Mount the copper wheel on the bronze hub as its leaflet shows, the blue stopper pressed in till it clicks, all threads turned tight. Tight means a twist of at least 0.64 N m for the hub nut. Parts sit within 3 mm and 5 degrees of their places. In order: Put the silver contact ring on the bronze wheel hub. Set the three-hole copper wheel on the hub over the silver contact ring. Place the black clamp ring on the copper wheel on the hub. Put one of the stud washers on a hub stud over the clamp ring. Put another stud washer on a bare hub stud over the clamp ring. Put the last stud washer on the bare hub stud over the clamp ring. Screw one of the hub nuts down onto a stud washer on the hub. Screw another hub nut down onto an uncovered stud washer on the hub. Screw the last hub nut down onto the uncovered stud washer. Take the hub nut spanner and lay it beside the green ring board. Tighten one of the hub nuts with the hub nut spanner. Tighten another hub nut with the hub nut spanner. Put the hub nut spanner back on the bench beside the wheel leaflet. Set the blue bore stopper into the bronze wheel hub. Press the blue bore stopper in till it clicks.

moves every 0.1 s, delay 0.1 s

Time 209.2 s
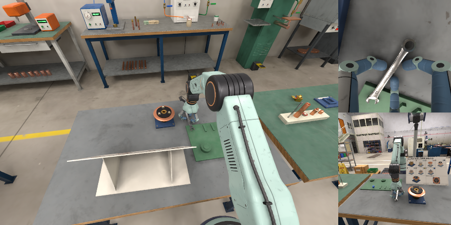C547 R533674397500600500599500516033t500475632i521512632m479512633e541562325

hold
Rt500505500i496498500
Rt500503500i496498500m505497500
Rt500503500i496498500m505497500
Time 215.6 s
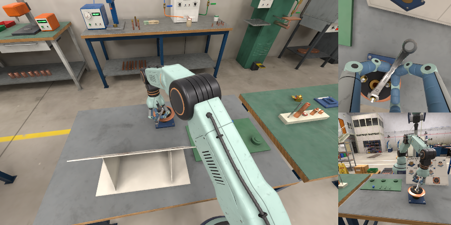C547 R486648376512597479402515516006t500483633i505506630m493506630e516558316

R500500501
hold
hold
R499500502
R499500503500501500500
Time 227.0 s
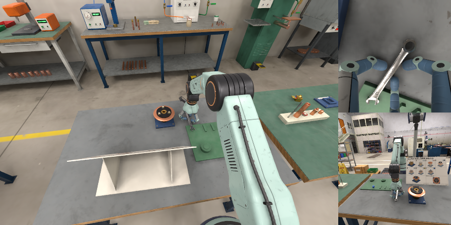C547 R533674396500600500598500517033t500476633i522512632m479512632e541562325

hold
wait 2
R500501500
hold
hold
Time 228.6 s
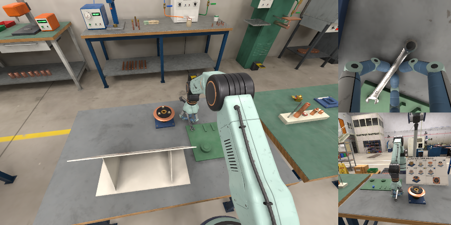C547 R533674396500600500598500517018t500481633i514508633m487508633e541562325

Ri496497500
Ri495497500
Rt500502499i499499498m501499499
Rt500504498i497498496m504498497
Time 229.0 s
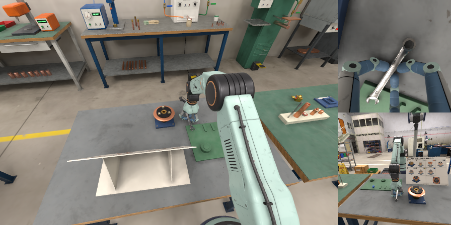C547 R533674396500600500598500517016t500480633i510506634m485508633e541562325

Rt500506497i496496495m507496496
hold
Rt500505498
Ri497496498m501498499
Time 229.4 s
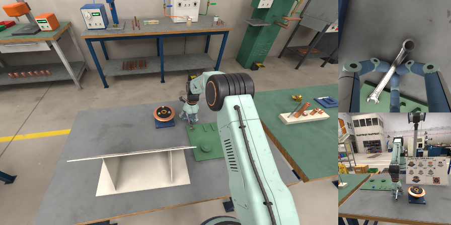C547 R533674396500600500598500517011t500481632i508506631m490507630e541562325

Rt500506497
hold
Rt500509494i493493494m505495496
Rt500513492i486490488m513492490
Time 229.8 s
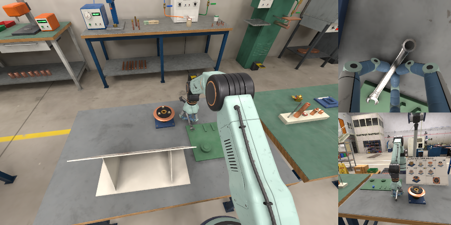C547 R533674396500600500598500517011t500482632i508506631m490507630e541562325

Rt500514491i485489486m514491488
Rt500515491i486489487m513491489
Rt500515491
hold
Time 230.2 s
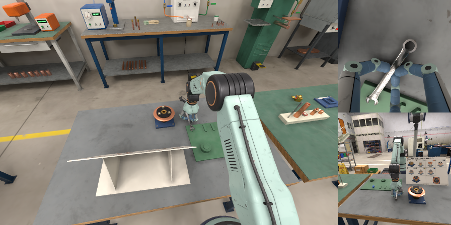C547 R533674396500600500598500517007t500483632i505506629m493506629e541562325

hold
R496487500502497504500
R490474500503492507500
R479465499502483509500
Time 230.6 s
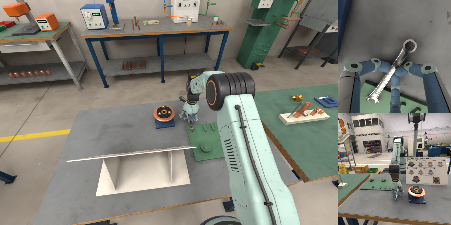C547 R532670396496600502598503521006t500483632i505506630m493506629e542557323

R467463498501474510500
R460461497502470510500
R459461494502468509500
R459464492503468508500
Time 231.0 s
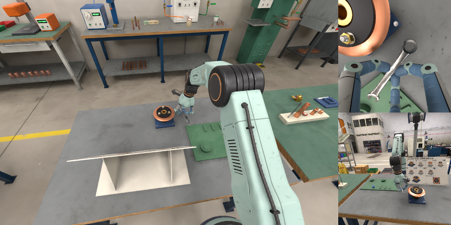C547 R517654395482598501581515556006t500483632i505506630m493506629e539550318

R458469491503468508500
R457478490501468505500
R456486490500468502500
R456494489500468501500
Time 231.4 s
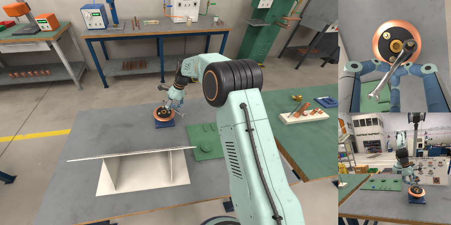C547 R498642390475597493544518588006t500483632i505506630m493506629e532550317

R458498488499468500500
R461499487499468500500
R464501487500468500500
R470503488500471500500
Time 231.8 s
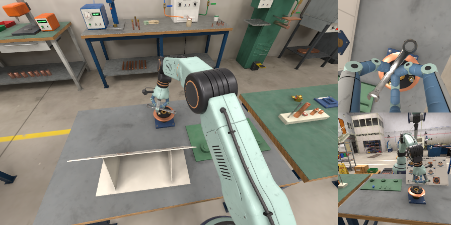C547 R481641385481596482497518598006t500483632i505506630m493506629e522558318

R477505489500476500500
R487511492500484500500
R496514495499492500500
R499511498
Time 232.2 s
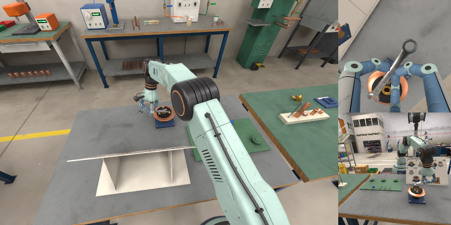C547 R473644380488597477467518593006t500483632i505506630m493506629e517564319

R500503500
hold
hold
R502503502500501500500
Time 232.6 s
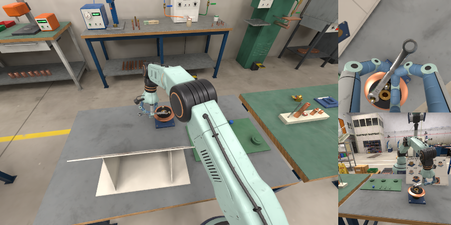C547 R473646380488596476466519592006t500483632i505506630m493506629e516564319

R504506504500502500500
R506505505500502500500
R506502504
R506501504500501499500
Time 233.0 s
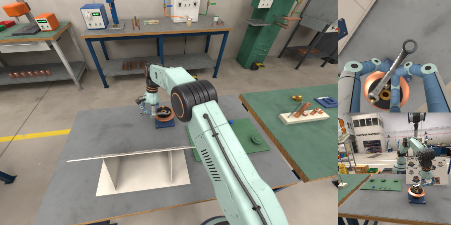C547 R475648382487596476468519593006t500483632i505506630m493506629e517566320

R505502503
R503501502
hold
hold
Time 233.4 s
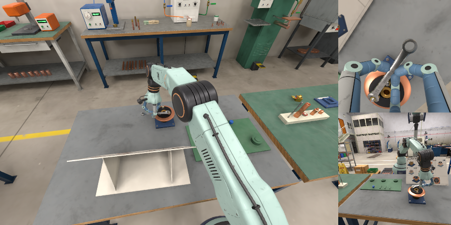C547 R476648383488596476468519593006t500483632i505506630m493506629e518567321

R500500500
hold
R501500501
R501500502500501500500
R501500503500503500500
R500500504500505500500
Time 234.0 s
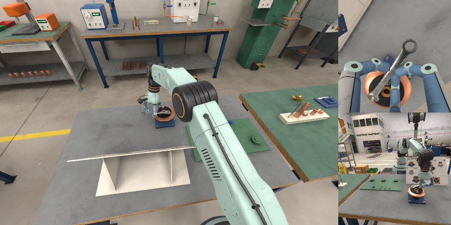C547 R476649384488596476470519594006t500483632i505506630m493506629e518567321

R499500507500509500500
R498500511500512500500
R499500512500514500500
R499500513500514500500
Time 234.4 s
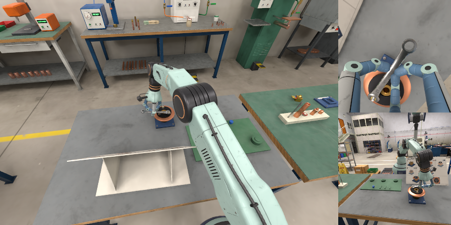C547 R476649388484596478486519597006t500483633i505505630m493506629e519570323

R500500513501514500500
R501500513501514500500
R501499512500513500500
R501500512500512500500
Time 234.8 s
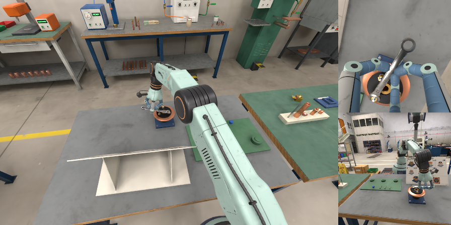C547 R476649392480596482506519598006t500482633i505505630m493505629e520573325

R502500512501511500500
R502500511501510500500
R502499510500508500500
R502500509500507500500
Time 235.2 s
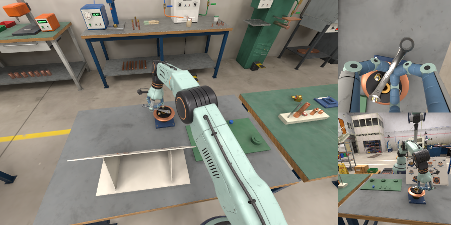C547 R476649396478596485520519596006t500481633i505504629m493504629e521574326

R502500507t500517488i487492488
hold
hold
R500500502500499500500
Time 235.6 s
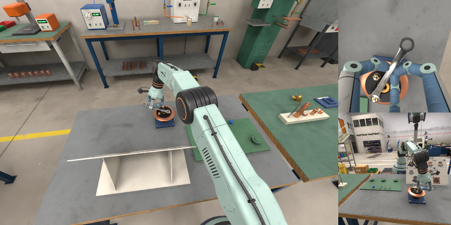C547 R477649397477596486523519595006t500481633i505504629m493505629e521575326

R500499501500497500500
R500499500500496500500
R500500498500495500500
R499500498500496500500
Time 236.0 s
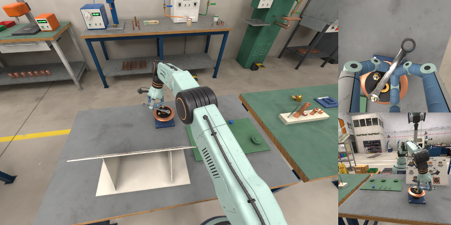C547 R476649396478596485518519597006t500482633i505505630m493505629e521575325

R499500498500497500500
R500500498500498500500
hold
hold
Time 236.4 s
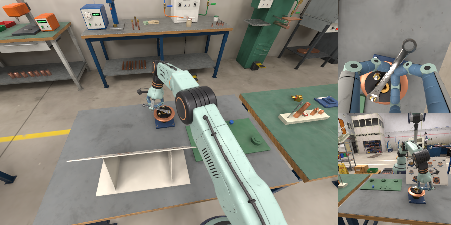C547 R476649395478596484515519597006t500482633i505505630m493505629e520574325

hold
R493498500
R487496498500499500500
R485489494500495500500
R485483488501489501500
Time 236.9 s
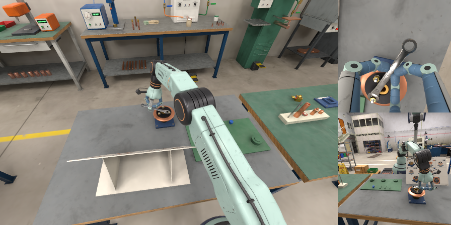C547 R473647394479596484513519597006t500482633i505505630m493506629e518576324

R481486477501481501500
R474493468500474500500
R474499467500472500500
R478503470500474500500
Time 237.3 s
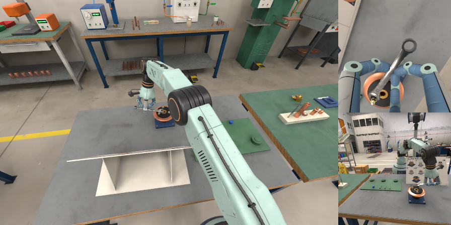C547 R463643384484596479482518597006t500482633i505505630m493506629e512570319

R488509479499482500500
R495513489499490500500
R499510496500495500500
hold
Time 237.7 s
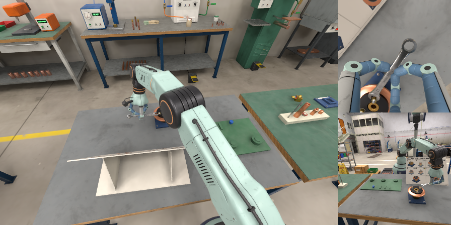C547 R459647376489596475460518590006t500482633i505505630m493506629e509569317

hold
hold
R503500503500502499500
R505501506500504499500
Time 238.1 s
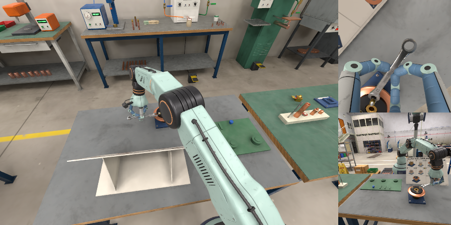C547 R459647376489596476459518590006t500482633i505505630m493506629e509569318

R505501506500503499500
R505502504501501499500
R505503504501500498500
R504502504
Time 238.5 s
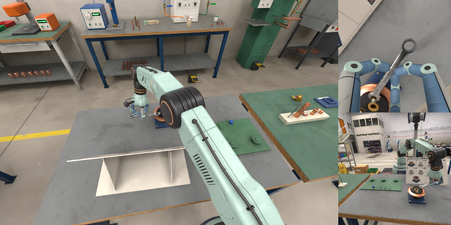C547 R461648378490597477463518591006t500482633i505505630m493506629e510571319

R502501502
hold
hold
R500500500
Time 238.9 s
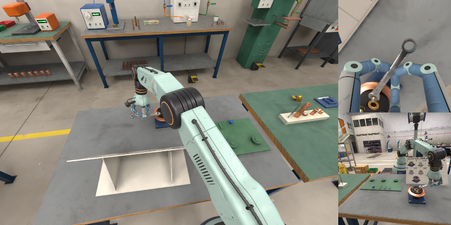C547 R462648379491597477463518591006t500482633i505505630m493506629e510571319

hold
R501500501
R501500502500501500500
R501500503500503500500
R500500505500505500500
R499500508501509500500
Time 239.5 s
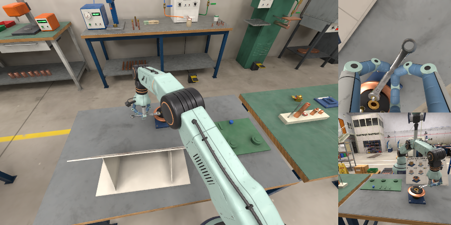C547 R462648380490597477465518592006t500482633i505505630m493506629e510573320

R498500510501512500500
R498500512501514500500
R499500513501514500500
R499500513501514500500
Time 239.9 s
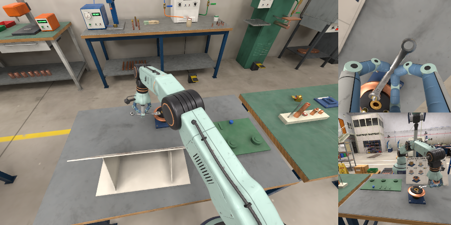C547 R461649384487597480483517597006t500482633i505505630m493505629e511576321

R500500513501513500500
R501500513501512500500
R501499512502512500500
R501499512502511500500
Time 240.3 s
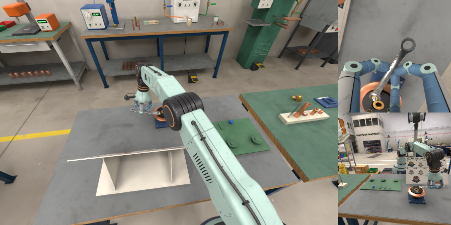C547 R461649389483597484501517599006t500482633i505505630m493505629e511578322

R502499511501510501500
R502500510501509501500
R502500510501507500500
hold
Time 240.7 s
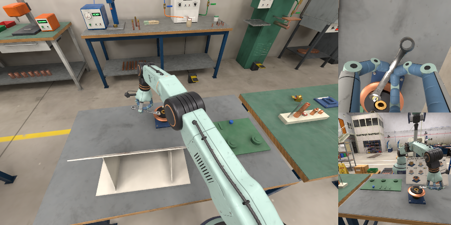C547 R462649392481597488515515598006t500482633i505504630m493505629e512578323

hold
hold
R501499502500499500500
R501499501500497500500
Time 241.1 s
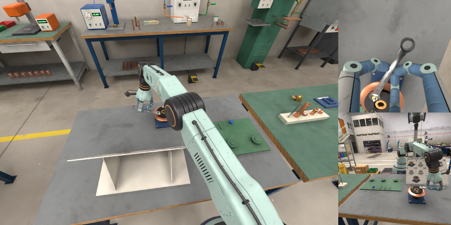C547 R462649393481597488516515598006t500482633i505504630m493505629e512579323

R500500499500496500500
R500500498500496500500
R500500498500496500500
R500500498500497500500
